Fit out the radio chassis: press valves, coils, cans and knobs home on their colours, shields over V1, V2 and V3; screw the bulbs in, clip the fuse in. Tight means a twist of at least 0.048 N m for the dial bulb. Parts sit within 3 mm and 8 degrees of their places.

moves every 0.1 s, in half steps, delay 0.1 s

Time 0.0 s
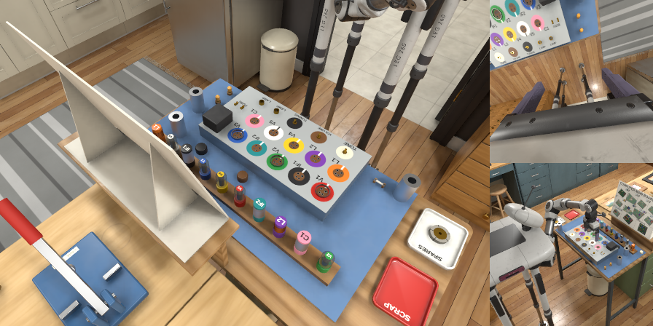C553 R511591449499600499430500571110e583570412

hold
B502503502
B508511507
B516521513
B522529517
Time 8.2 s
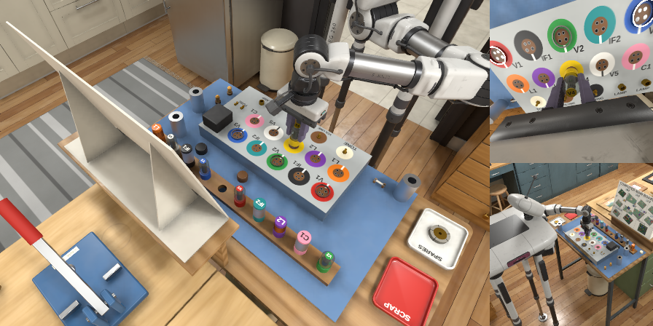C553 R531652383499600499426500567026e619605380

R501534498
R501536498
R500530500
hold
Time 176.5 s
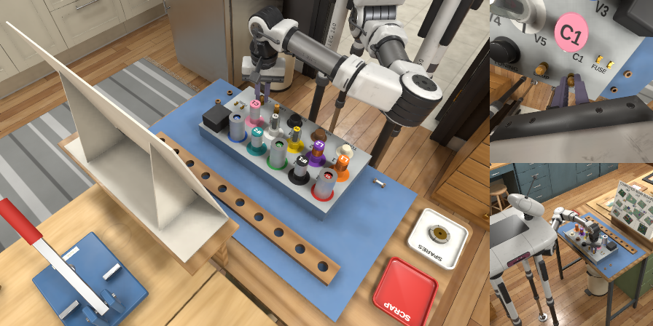C553 R510657423499600500404499527013e584611374

R502498501500612500500
R500498500500614497500
R500498500500614497500e497490500
R502498501500612500500e503478502
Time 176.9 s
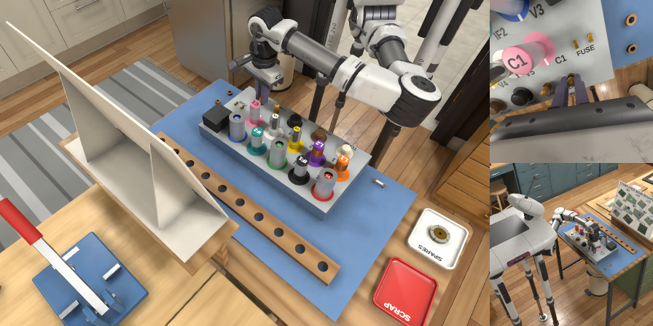C553 R510657423500600499455500589013e583612374

R502498501500612500500
R502498501500612500500
R502498501500588500500
R500498500500544500500
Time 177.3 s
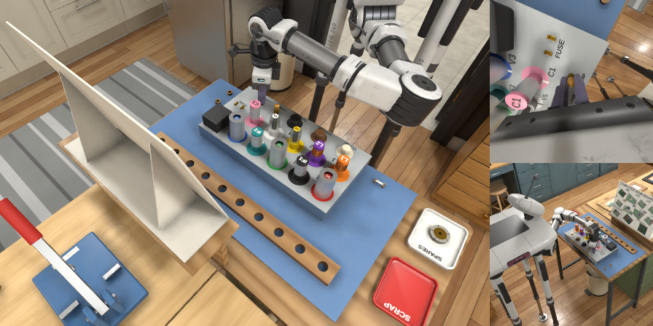C553 R510657423499600499528501596013e584613374

hold
R500498500500502500500
hold
hold
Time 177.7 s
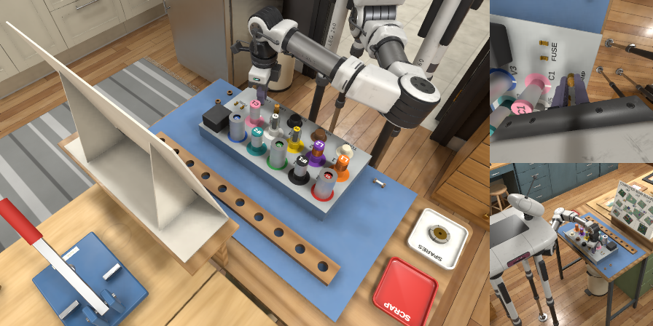C553 R510657423499600499533501594013e583613374

R502498501500500500510
R502498501500500500508
hold
hold
hold
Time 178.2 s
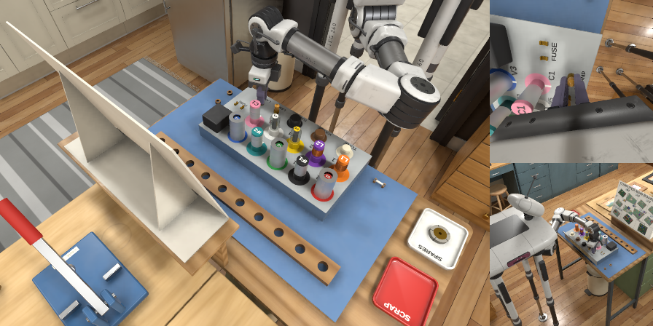C553 R510657423499600499533501594021e583613374

hold
R498500499500484500500
R498500499500458500500
R500500500500430500500
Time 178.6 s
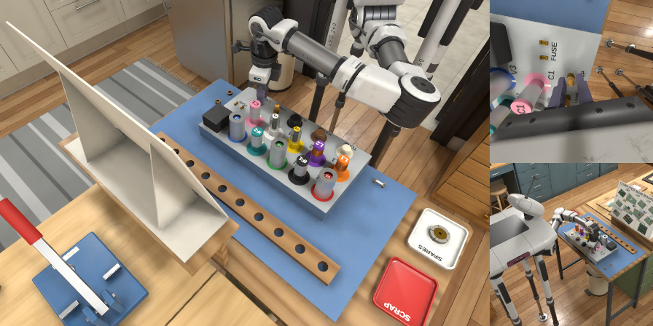C553 R510657423499600499526501597021e584613374

R500500500500406500500
R500500500500392500500
R500500500500386500500
R500500500500386500500
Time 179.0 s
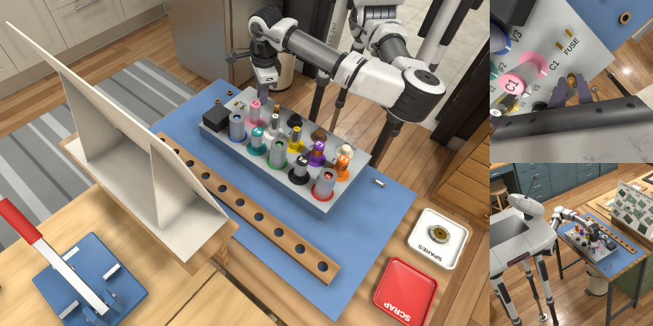C553 R510657423499600499468500595021e584609374

R500500500500386500500
R500500500500388500500
R500500500500388500500
R500500500500386500500
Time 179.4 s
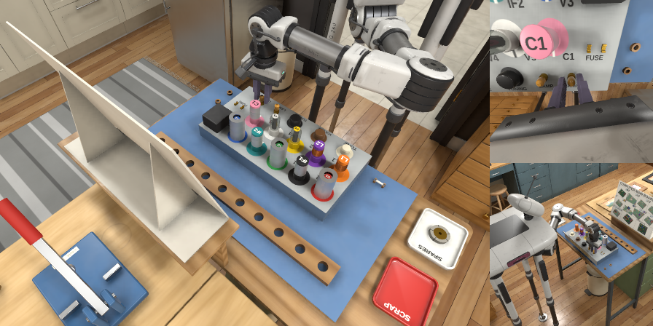C553 R510657423500600499405500531021e586601375

R500498500500386500500
R500500500500412500500
R500500500500456500500
hold
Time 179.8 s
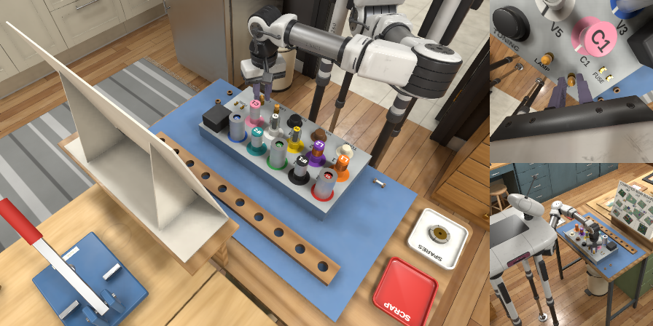C553 R510657423500600499407500462021e586595377

hold
R500500500499500502489
hold
R500500500500500500500
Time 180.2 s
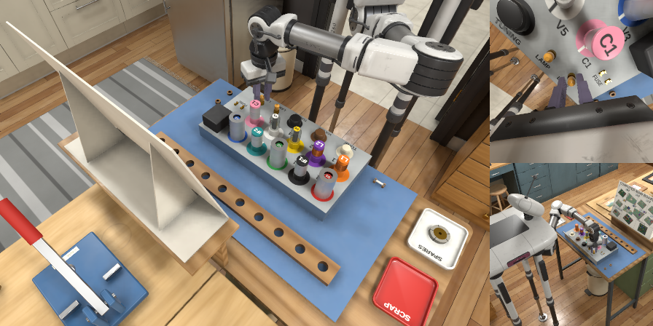C553 R510657423499600499408499461021e586595377

hold
hold
hold
R500500500500522500500
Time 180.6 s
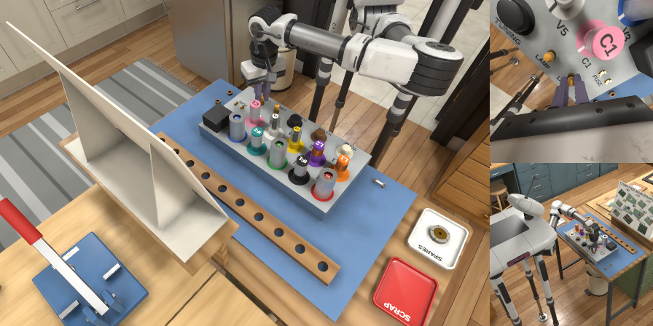C553 R510657423499600499408499461013e586595377

R500500500500562500497
R500500500500592500497
R500500500500602500497
R500500500500602500505
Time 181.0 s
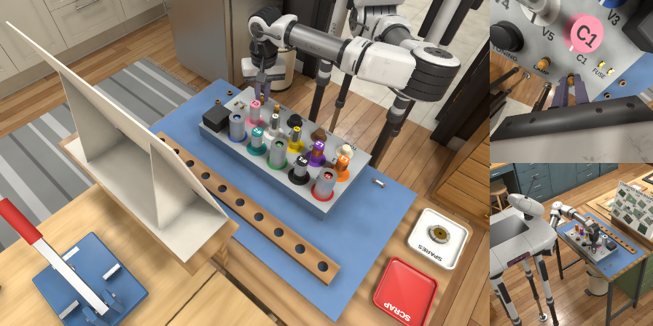C553 R510657423499600499400499507013e586600375

R500500500500602500500
R500500500500602500500
R500500500501602498500
R500500500501592498500
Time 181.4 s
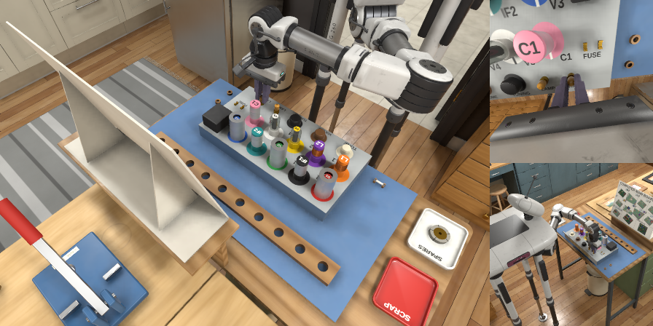C553 R510657423499600499425500566013e585605375

R500500500500574500500
R500500500500560500500
R502500501500556500500
R500500500500544500500
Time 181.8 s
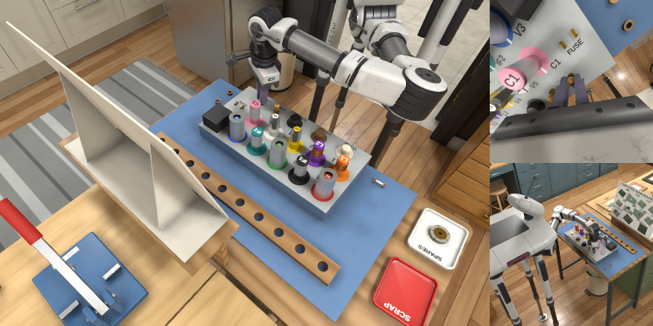C553 R510657423500600499477501597013e584609374

R500500500500522500500
hold
hold
R500500500500502500512
hold
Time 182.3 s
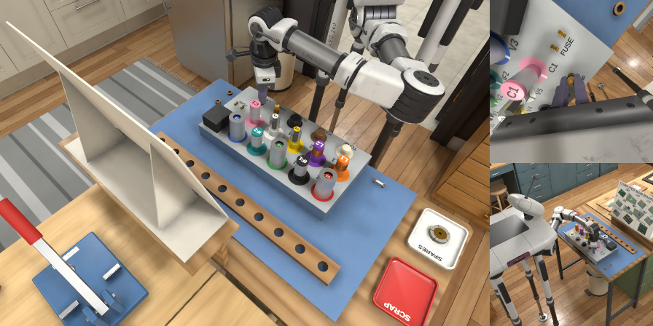C553 R510657423499600499491501600013e584610374

hold
hold
hold
hold
R500482500500500500519
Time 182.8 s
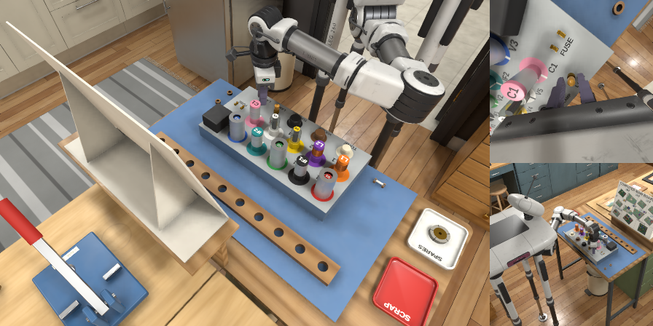C553 R510657423500600499492501600025e584610374

R504466498500498500500
R515460487500494500500
R531464473500490500500e550470504
R552476456502486501500e587468509
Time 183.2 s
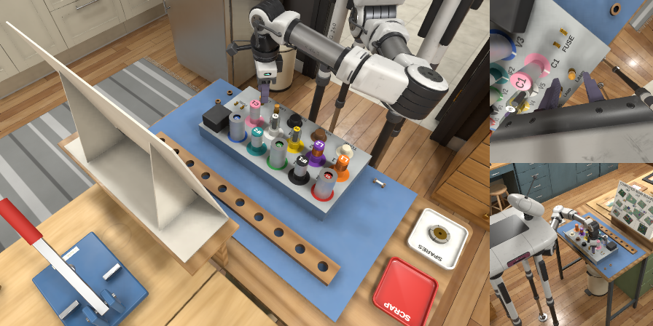C553 R512651421499600499489501599044e589606375

R570492443500480500500e611482513
R580500433500476500500
R584500431500476500500
R584500431500476500500
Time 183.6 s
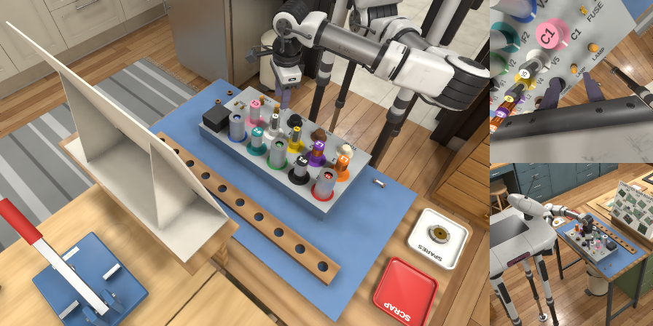C553 R527649409499600499475500597044e613605378

R582500430501476498500e606516539
R582500430501476498500e605482554
R584500431500476500500e597480560
R584498431498476499500e585498556
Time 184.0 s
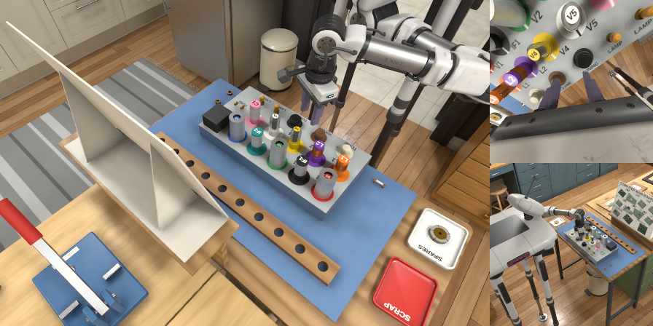C553 R545649394499600500458500591044e636605389

R582500430500476500500e575514553
R582502430500476500500
R582502430498476499500
R581502431498476499500
